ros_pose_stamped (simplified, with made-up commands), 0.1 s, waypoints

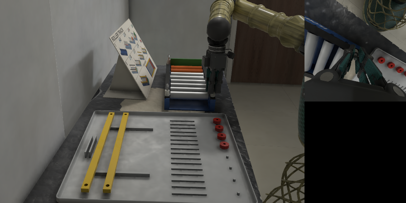R 464 -209 851, 0 0 -100, -16 99 0, 12. Base. Camera 720 989 1335, -1 -91 -41, -100 1 1
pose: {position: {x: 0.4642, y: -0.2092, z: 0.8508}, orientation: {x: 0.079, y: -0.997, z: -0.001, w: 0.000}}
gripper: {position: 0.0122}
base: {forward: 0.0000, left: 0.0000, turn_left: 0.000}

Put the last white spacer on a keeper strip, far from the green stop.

pose: {position: {x: 0.4641, y: -0.2092, z: 0.8508}, orientation: {x: 0.079, y: -0.997, z: -0.002, w: 0.000}}
gripper: {position: 0.0504}
